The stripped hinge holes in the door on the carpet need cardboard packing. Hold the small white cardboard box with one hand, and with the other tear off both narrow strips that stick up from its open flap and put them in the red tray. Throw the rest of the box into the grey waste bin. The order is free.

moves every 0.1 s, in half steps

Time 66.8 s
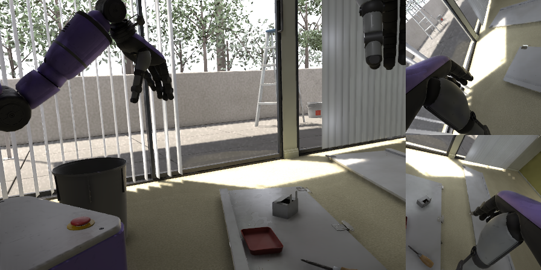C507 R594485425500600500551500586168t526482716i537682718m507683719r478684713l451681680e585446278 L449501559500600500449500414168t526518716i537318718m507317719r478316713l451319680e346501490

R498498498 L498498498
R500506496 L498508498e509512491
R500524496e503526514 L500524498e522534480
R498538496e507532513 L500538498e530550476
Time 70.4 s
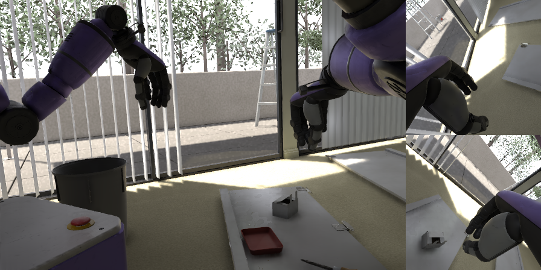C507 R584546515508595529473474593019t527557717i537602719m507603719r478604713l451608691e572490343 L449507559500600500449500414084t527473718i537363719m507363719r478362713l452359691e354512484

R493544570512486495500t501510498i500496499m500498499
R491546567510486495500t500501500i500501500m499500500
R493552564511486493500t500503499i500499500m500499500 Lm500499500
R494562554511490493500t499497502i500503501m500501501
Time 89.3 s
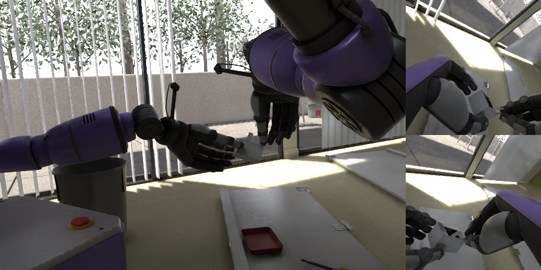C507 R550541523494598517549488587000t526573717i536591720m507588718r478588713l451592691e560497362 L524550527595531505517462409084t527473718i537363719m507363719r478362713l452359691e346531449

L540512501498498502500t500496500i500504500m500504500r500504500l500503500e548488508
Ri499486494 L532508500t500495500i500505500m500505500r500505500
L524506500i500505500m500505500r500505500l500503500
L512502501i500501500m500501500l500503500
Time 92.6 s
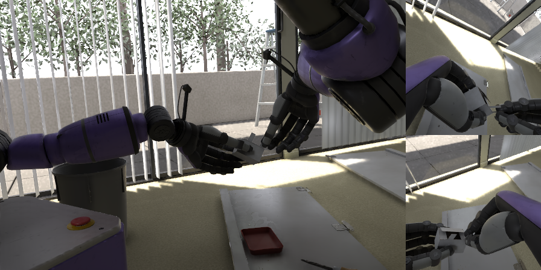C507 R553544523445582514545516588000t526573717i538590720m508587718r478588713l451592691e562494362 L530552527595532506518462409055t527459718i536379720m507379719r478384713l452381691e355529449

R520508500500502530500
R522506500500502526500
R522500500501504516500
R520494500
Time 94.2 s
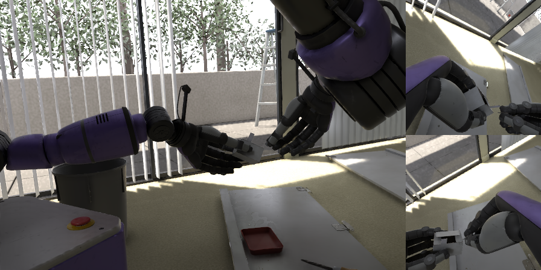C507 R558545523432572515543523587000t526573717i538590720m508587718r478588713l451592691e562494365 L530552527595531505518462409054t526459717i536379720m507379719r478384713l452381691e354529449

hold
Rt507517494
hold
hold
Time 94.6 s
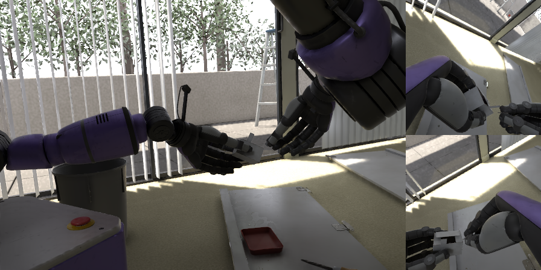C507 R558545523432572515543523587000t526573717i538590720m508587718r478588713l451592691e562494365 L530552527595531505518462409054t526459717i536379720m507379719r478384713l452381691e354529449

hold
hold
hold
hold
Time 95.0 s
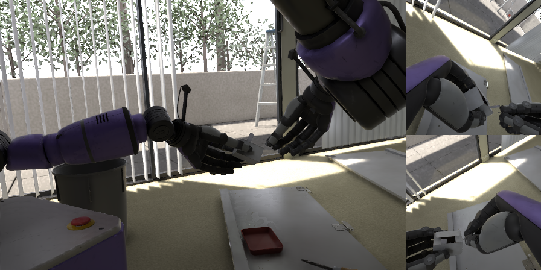C507 R558545523432572515543523587000t526573717i538590720m508587718r478588713l451592691e562494365 L530552527595531505518462409054t526459717i536379720m507379719r478384713l452381691e354529449

hold
hold
hold
hold
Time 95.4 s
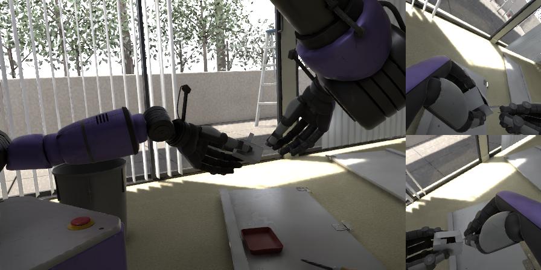C507 R558545523432572515543523587000t526573717i538590720m508587718r478588713l451592691e562494365 L530552527595531505518462409054t526459717i536379720m507379719r478384713l452381691e354529449

Rt508516494i497482492
hold
hold
hold
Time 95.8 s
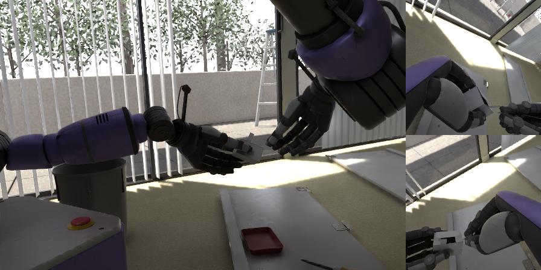C507 R558545523432572515543523587000t526573717i537590719m508587718r478588713l451592691e562494365 L530552527595531505518462409054t526459717i536379720m507379719r478384713l452381691e354529449

hold
hold
hold
hold
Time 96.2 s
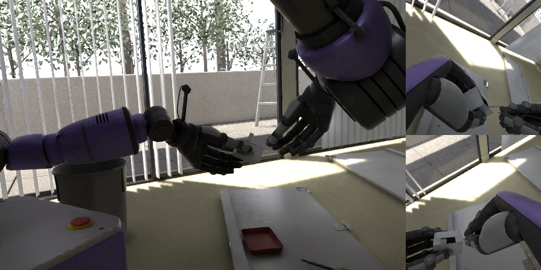C507 R558545523432572515543523587000t526573717i537590719m508587718r478588713l451592691e562494365 L530552527595531505518462409054t526459717i536379720m507379719r478384713l452381691e354529449

hold
hold
hold
hold
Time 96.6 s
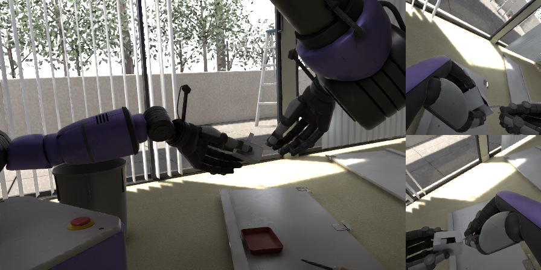C507 R558545523432572515543523587000t526573717i537590719m508587718r478588713l451592691e562494365 L530552527595531505518462409054t526459717i536379720m507379719r478384713l452381691e354529449

R510488497
R515480491500498496500t508516495i498484494m500498499
R500478470497496486500t507514495i498485494
R476486448494494477500t507514496i498486495
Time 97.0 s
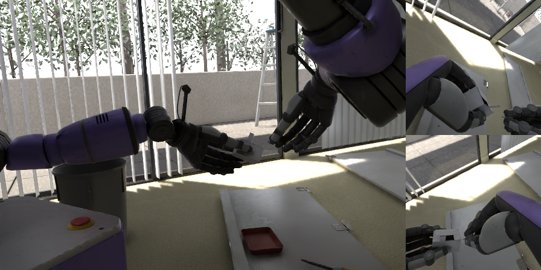C507 R559542519437577513543521588000t526573717i537590720m508587718r478588713l451592691e564493362 L530552527595531505518462409054t526459717i536379720m507379719r478384713l452381691e354529449

R457494430490492471500t507513496m500499499
R446500422489490467500i498487495
R442504419489488467500t506513496
R442512421488486469500t506512496m500499500e512496469
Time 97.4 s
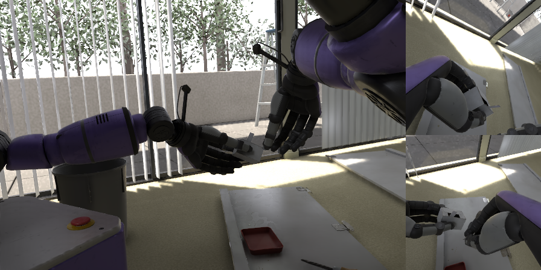C507 R550543502460591506546514588000t526572717i537590720m508587718r478588713l451592691e568494348 L530552527595531505518462409054t526459717i536379720m507379719r478384713l452381691e354529449

R446530426484484471500
R449550430484484471500
R456574442486486475500
R465594455486488479500
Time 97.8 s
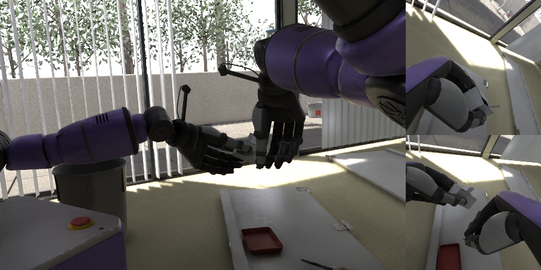C507 R542553489481598498542510590000t525572717i537590720m507587718r478588713l451592691e568495341 L530552527595531505518462409054t526459717i536379720m507379719r478384713l452381691e354529449

R472604468487490481500
R478602474491492481500e471528506
R480600476493492481500e472528504
R480602478495494482500e466532503
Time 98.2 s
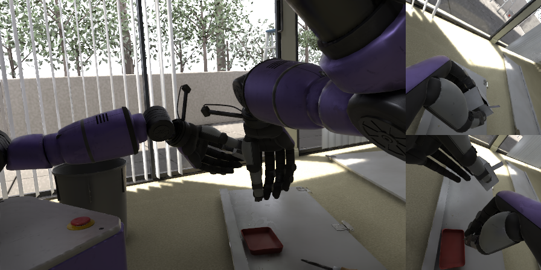C507 R538576482496599490539511592000t525572717i537590720m507587718r478588713l451592691e562501340 L530552527595531505518462409054t526459717i536379720m507379719r478384713l452381691e354529449

R482604479495496484500e462536503
R483602481497496486500e462534503
R489590487499496490500
R495574492
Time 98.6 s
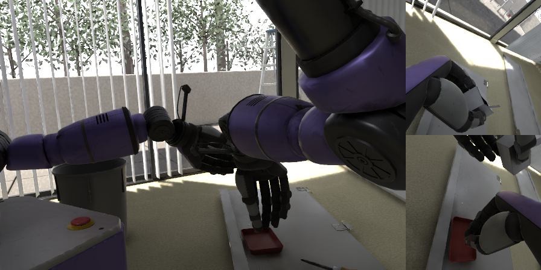C507 R536600478508599485537511592000t525572717i537590720m507587718r478588713l451592691e555508340 L530552527595531505518462409054t526459717i536379720m507379719r478384713l452381691e354529449

R496552498
R498532500
R500512500
hold
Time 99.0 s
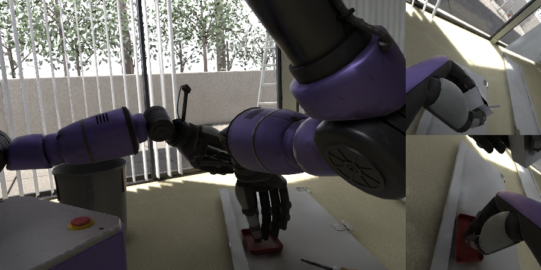C507 R535607478508599486537510592000t525572717i537590720m507587718r478588713l451592691e552510340 L530552527595531505518462409054t526459717i536379720m507379719r478384713l452381691e354529450

R500498498
hold
hold
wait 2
R500496500
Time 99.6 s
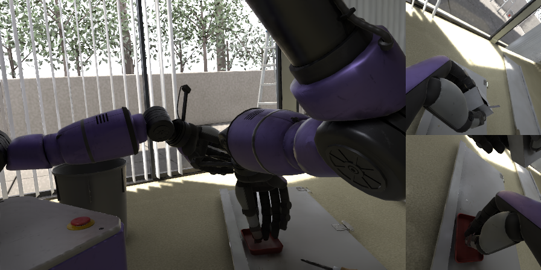C507 R535607478508599487537510592000t525572717i537590720m507587718r478588713l451592691e552510339 L530553527595531505518462409054t526459717i536379720m507379719r478384713l452381691e354529449

hold
hold
R500498500
hold
R500498500
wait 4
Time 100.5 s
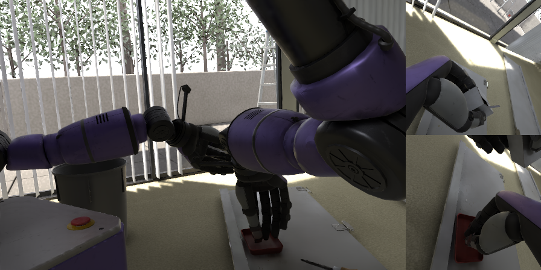C507 R536607478508599487537510592000t525572717i537590720m507587718r478588713l451592691e552510340 L530552527595531505518462409054t526459717i536379720m507379719r478384713l452381691e354529449

hold
hold
hold
hold
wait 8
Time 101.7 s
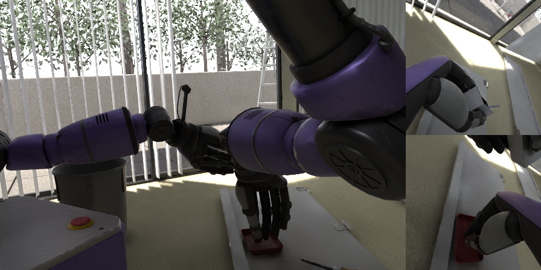C507 R536607478508599487537510592000t525572717i537590720m507587718r478588713l451592691e552510340 L530552527595531505518462409054t526459717i536379720m507378719r478384713l452381691e354529449

hold
hold
hold
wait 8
Lt502487498
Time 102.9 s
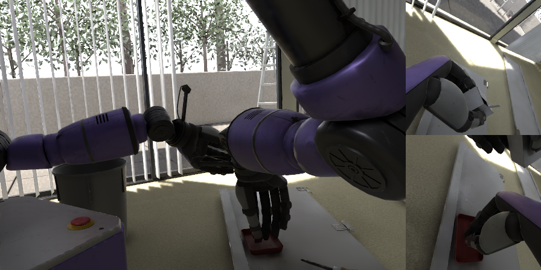C507 R536607478508599487537510592000t525572717i537590720m507587718r478588713l451592691e552510340 L530552527595531505518462409054t526459717i536379720m507378719r478384713l452381691e354529449

hold
hold
hold
hold
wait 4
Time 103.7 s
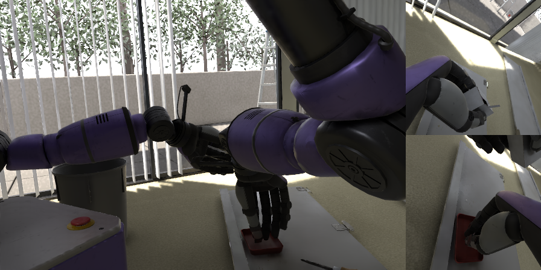C507 R536607478508599487537510592000t525572717i537590720m507587718r478588713l451592691e552510340 L530552527595531505518462409054t526459717i536379720m507379719r478384713l452381691e354529449

hold
Rt505509498i499492497
R500496500t501502499i500498499m500499500 Lt500489499i500508499
Rt500499500i500501500m500501500r500501500l500501500 Lt500491499i500507499m500504499
R500492500t500497500i500502500m500503500r500503500l500503500 Lt500492499m500503499
R500482500t500496500i500503500m500504500r500504500l500504500 Li500506498
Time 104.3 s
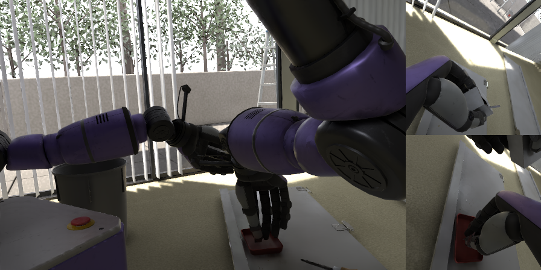C507 R536606478508599487537510592000t525570717i537592720m507588718r478589713l451593691e553510340 L530553527595531505518462409055t526460718i536379720m507379719r478384713l452381691e354529449

R500468500t500496500i500506500m500506500r500506500l500506500 Lt500492498
R500444502t501490500i500512500m500512501r500512500l500509500e513486511 Li500505499
R500424502500500502500t501493500i500509499m500511501r500512500l500510500e521480514 Lt501493498
R503404508500500504500r500508500l500509500e525476516 Lt501493499m500502499
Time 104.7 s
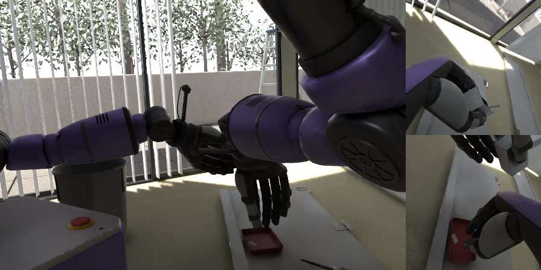C507 R536595479508599488537508592013t526562717i537602720m507600719r478601713l452603691e556507339 L530552527595531505518462409055t526460717i537379720m507379719r478384713l452381691e354529449

R503396512499500508500i500501500l500505500e524474522
R507390517499500510500m500501500e526472526
R507390519499500512500e524472528
R506392521501500512500e522472530
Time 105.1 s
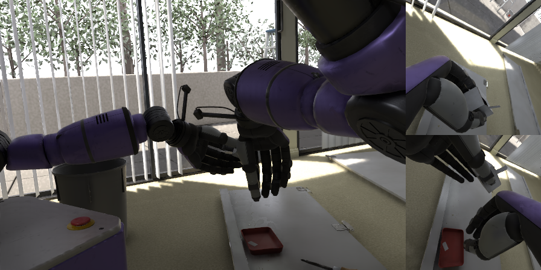C507 R536572482501600490537509593016t526561717i537603720m507603719r478604713l452608691e562501341 L530553527595531505518462409056t526461718i537379720m507379719r478384713l452381691e354529449

R507392519501500510500e522472532
R509390519501502510500e519470534
R506392521501502512500e517472535
R508392527501500514500e515472541
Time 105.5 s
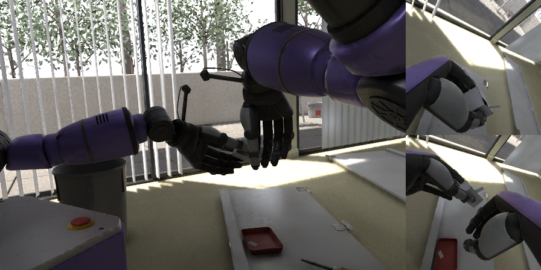C507 R537552486495600492537509592016t526561717i537603720m507603719r478604713l452608691e568494345 L530553527595531505518462409056t526461718i537379720m507379719r478384713l452381691e354529449

R511398537503500514500e511474545
R518414558505502518500e504478552
R522432576506502525500
R527458590508502527500
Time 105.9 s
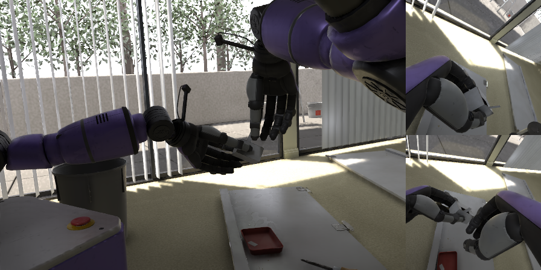C507 R540531498479598495536512593016t526561717i537603720m507603719r478604713l452608691e570489355 L530552527595531506518462409056t526461718i537379720m507379719r478384713l452381691e354529449

R529474597512504527500
R527486592514506523500
R524492580515506519500
R518496558513506513500
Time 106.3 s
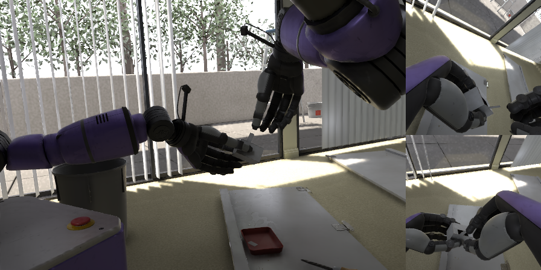C507 R544527518459591499532516593016t526561717i537603720m507603719r478604713l452608691e566487369 L530553527595531506518462409056t526461718i537379720m507379719r478384713l452381691e354529449

R513496537511508507500
R507496517
hold
hold
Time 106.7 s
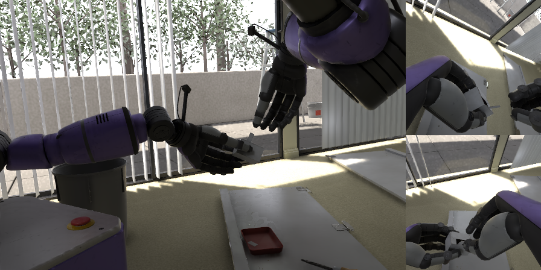C507 R546526524456590504534513593016t526561717i537603720m507603719r478604713l452608691e564487371 L530552527595531505518462409056t526461718i537379720m507379719r478384713l452381691e354529449

hold
hold
hold
R496512502498500502500 Lt501489499i500506499
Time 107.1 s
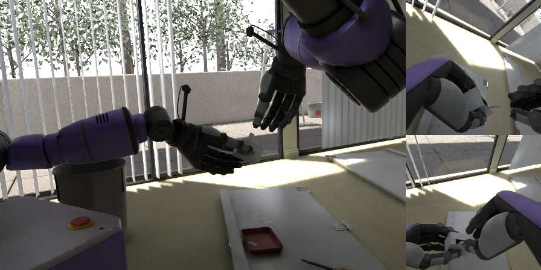C507 R546527524456590505535512593016t526561717i537603720m507603719r478604713l452608691e564488370 L530552527595531505518462409056t526461718i537379720m507379719r478384713l452381691e354529449

R492526501496498504500 Lt501486497i500508498m501504499
R486536501496498504500
R484534499 Lt501486497i499509498m500505499r500501500l500501500
R486528497
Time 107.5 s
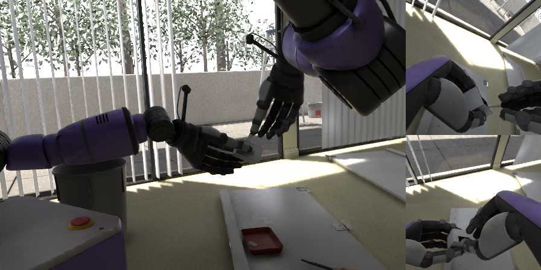C507 R543534524454589502534516593016t526561717i537603720m507603719r478604713l452608691e562490371 L530553527595531505518462409055t526459717i537379719m508378719r478384713l452381691e354529449

R488522497
R492512497500500500500
hold
hold
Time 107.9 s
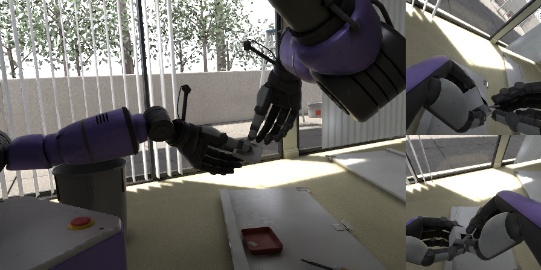C507 R541538523454589502534516593016t526561717i537603720m507603719r478604713l452608691e561491371 L530553527595531505518462409054t526459717i536379719m507379719r478385713l452382691e354529449

Rt500503500i500495500m500496500r500495500l500495500
Rt500504500l500494500
Ri500494499m500496500r500494500l500494500
Rt500503500i500494499m500496500r500494500l500494500
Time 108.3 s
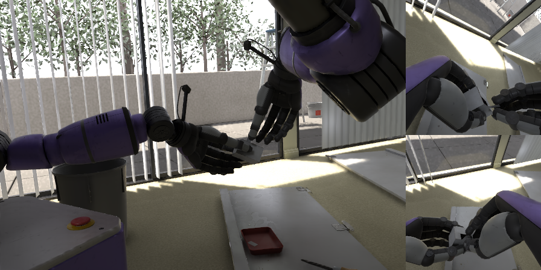C507 R541537523454589502534516593008t526564717i537598719m507599719r478599713l451602691e561491371 L530553527595531505518462409054t526459717i536379719m507379719r478385713l452382691e354529449

Rt500503500i500495500m500496500r500494500l500494500
Rt500503500m500495500r500495500
Rt500503500i500497500m500495500l501497500
Rt500503500
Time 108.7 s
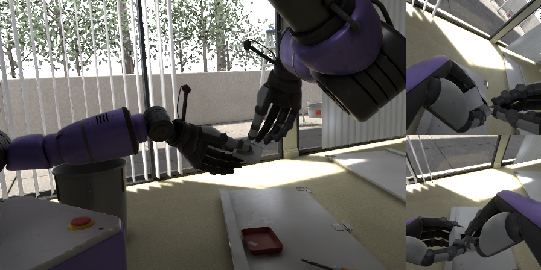C507 R541537524454589502534516593000t526568717i537593719m507593719r478593713l452596691e561491371 L530553527595531505518462409054t526459717i536379719m507379719r478385713l452382691e354529449

Rt500504500i500498500
Rt500504500i500501500
Rt500502500i500499500r500496500l500496500
Rt501505498i499496498m500499499
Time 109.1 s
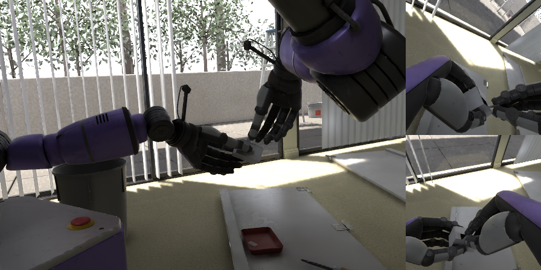C507 R541537524454589502534516593000t526571718i537593720m507592719r478591713l452595691e561491371 L530553527595531505518462409054t526459717i536379719m507379719r478385713l452382691e354529449

Rt501509496i499492497m500497498
Rt502513495i499491496
R498498500t502516494i499490496m500496498
R496498500t502516494i499490496m500497499
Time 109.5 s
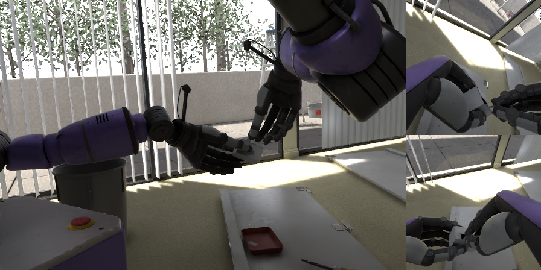C507 R541537524454589502534516593000t526573716i537591719m507589717r478588713l452591691e561491371 L530552527595531505518462409054t526459717i536379719m507379719r478385713l452382691e354529449

hold
Ri499489496
hold
hold
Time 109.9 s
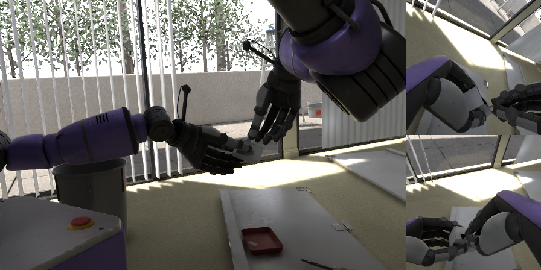C507 R541537524454589502534516593000t526573716i536592719m507588717r478588713l452591691e561491371 L530553527595531505518462409054t526459717i536379719m507379719r478385713l452382691e354529449

R502500496500506506500 Lt500486498
R504502494497514514500e494506500
R507504492496520520500
R509506493496524524500
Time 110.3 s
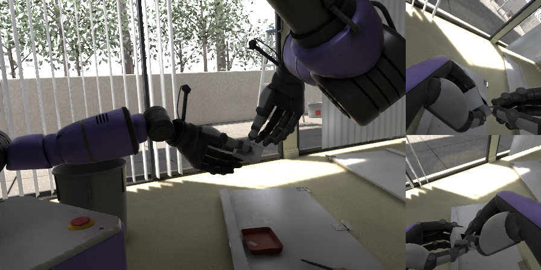C507 R542538523445583506542522588000t526573716i536592719m507588717r478588713l452591691e560493369 L530552527595531505518462409054t526459718i536379719m507379719r478385713l452382691e354529449

R509508491496526526500
R509508491496526526500
R507506490494526526500
R507506490494524526500
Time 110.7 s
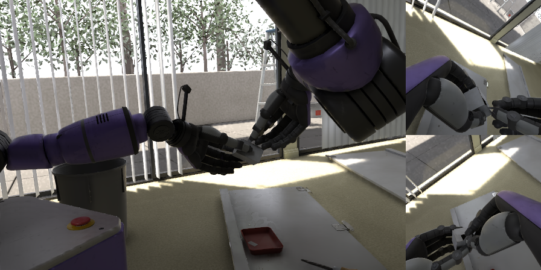C507 R543539522431570516553535577000t525574716i536592719m507588717r478588713l452591691e558498364 L530553527595531505518462409054t525459718i536380719m507379719r478385713l452382691e354529449

R507508490494524526500
R509510489494526526500
R507508489494526526500
R507506489496522522500
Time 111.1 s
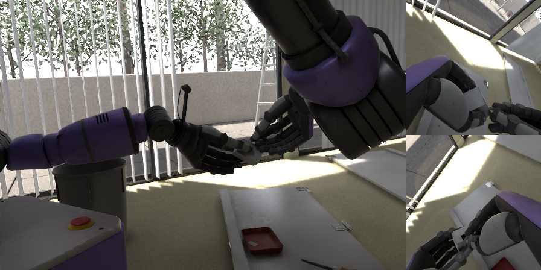C507 R544540520422556528559549564000t525574716i537592719m507588717r478588713l452591691e555503359 L530552527595531505518462409054t525460718i536380719m507379719r478385713l452382691e354529450

R515500489497514514500
R523496490
R520492496
R510492499
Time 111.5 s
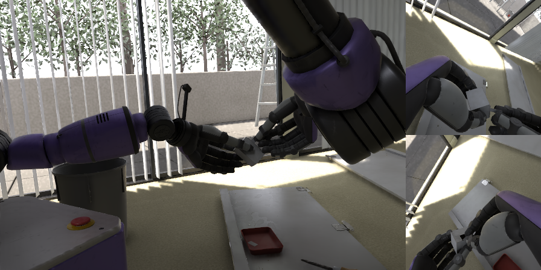C507 R547540519421553531559552561000t525574715i537592719m507588717r478588713l452591691e554504357 L531552527595531505518462409055t526461718i536381719m507380719r478385713l452382691e355529449

R504494498t504513495i499488495
hold
R502492498
R496494502497500492500
